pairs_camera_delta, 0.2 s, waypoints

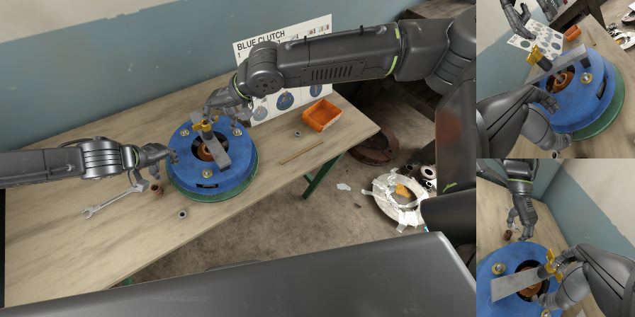R -44 -94 538, -1 52 85, -92 -34 20, 45, tips 13 9 105, 20 67 106, 5 66 105, -8 33 55, -18 32 50. L -202 29 581, 0 52 85, -51 73 -45, 43, tips 12 -11 105, 20 -67 106, 5 -67 106, -8 -34 55, -18 -32 50. Base. Camera 1458, 0 -53 -85

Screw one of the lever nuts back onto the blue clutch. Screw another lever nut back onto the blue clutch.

R: position x=+63 y=+16 z=+20 rotation rx=-0.1 ry=+3.3 rz=+4.4 grip=-4 thumb thumb_x=+0 thumb_y=+3 thumb_z=+0 index index_x=+0 index_y=+1 index_z=+0 middle middle_x=+0 middle_y=+1 middle_z=+0 ring ring_x=+0 ring_y=+0 ring_z=-1 little little_x=+0 little_y=+0 little_z=+0 | L: position x=+6 y=+7 z=-1 rotation rx=-0.4 ry=+1.0 rz=+0.7 grip=-1 thumb thumb_x=+0 thumb_y=+0 thumb_z=+0 index index_x=+0 index_y=+0 index_z=+0 middle middle_x=+0 middle_y=+0 middle_z=+0 ring ring_x=+0 ring_y=+0 ring_z=-1 little little_x=+0 little_y=+0 little_z=+0 | base forward=+0 left=+0 turn_left=+0.0
